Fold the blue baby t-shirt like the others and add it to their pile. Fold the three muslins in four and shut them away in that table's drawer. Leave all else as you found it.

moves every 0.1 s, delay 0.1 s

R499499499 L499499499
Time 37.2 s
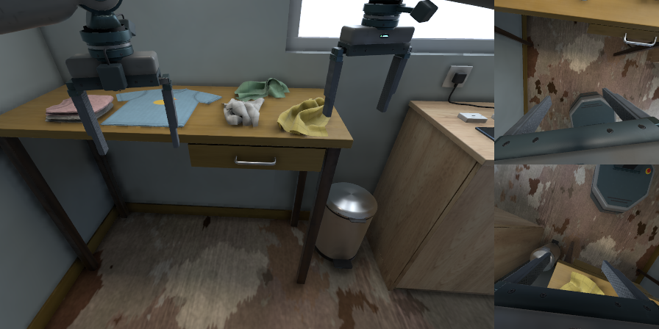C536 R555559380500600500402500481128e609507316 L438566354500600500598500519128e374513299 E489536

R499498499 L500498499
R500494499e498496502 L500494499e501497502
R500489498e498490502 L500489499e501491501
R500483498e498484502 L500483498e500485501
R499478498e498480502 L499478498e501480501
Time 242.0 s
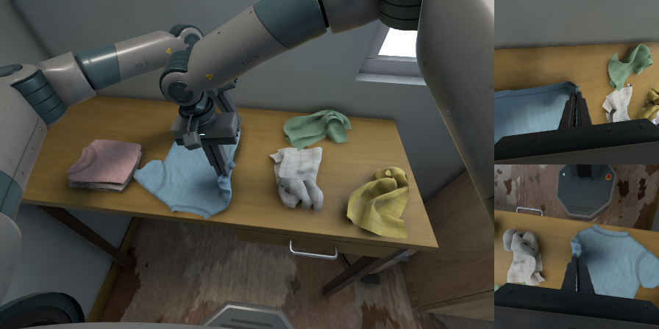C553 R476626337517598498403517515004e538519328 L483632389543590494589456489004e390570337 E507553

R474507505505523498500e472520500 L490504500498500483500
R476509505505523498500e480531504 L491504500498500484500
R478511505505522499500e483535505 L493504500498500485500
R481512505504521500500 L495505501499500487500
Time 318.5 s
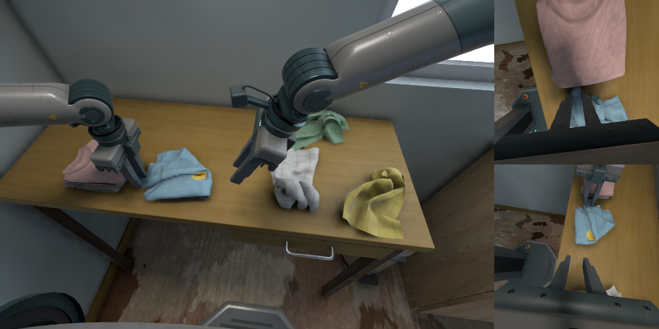C553 R486612327458591505512500599031e592517320 L417643342500600500513501599023e345552303 E507553

hold
L500500499500500500494
hold
L500500499500500500495
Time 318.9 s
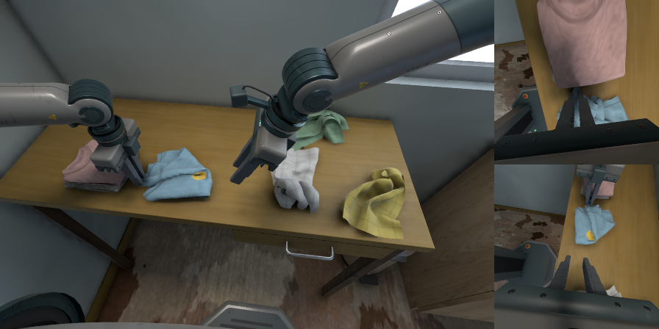C553 R486612327458591505512500599031e592517320 L417643342500600499512501599010e345552303 E507553

L501499499500500500495
hold
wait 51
R495500499 L501493499
R488501498 L501486500
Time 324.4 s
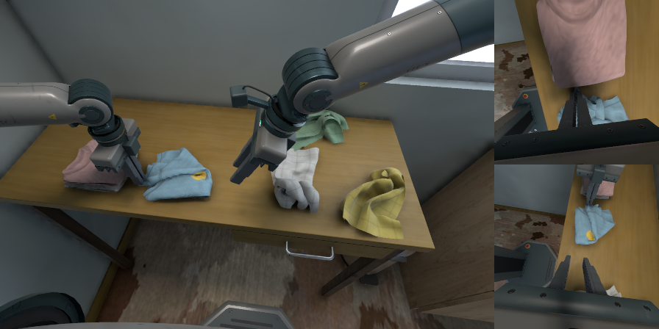C553 R486612327458591505512500599031e592517320 L417643342500600499513501599004e345552303 E507553

R479503498e477499509 L502477502501502500500
R473504498e470501511 L503472504
R468505498 L504471507500504500500
R465506498500500501497 L505473509500505501500
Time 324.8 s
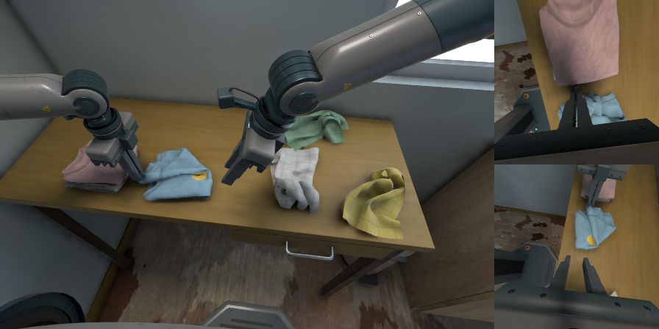C553 R479613327458591505512500599031e585517323 L417637342500600500514500599004e345549302 E507553

R463506499500500501497 L508476517500507500500
R463507499 L510479523500508500500e515488518
R463507499501500501500 L512482530500508500500
R463508499e463509509 L514485533500509500500
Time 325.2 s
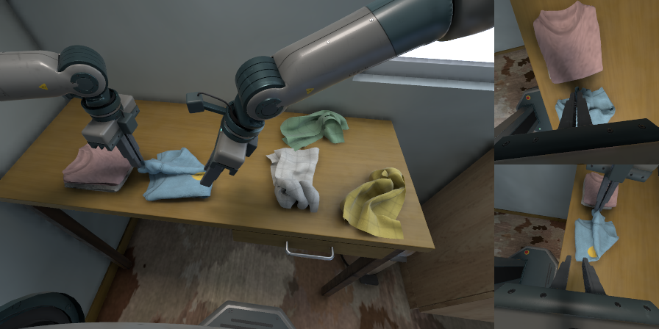C553 R467615327458590504512501599028e573519327 L419628348500600500521500598004e347546306 E507553

R463509499501500502500e463510508 L515488535500509500500
R463509500 L515492534500509500500
R463510500 L516497532501510500500
R464511500 L516501531501510500500
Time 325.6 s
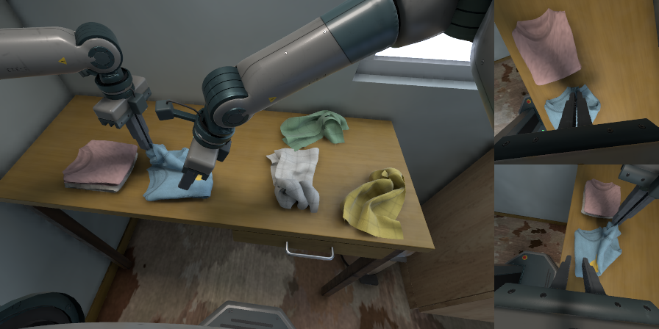C553 R454619327457590505512500599028e560523330 L424625360500600499531501595004e354543314 E507553

R464512500 L518504530501511500500
R465513501501501502500 L519506529501511500500
R467513501e469517502 L519509527501510500500
R469513501e471516501 L518511524501509500500
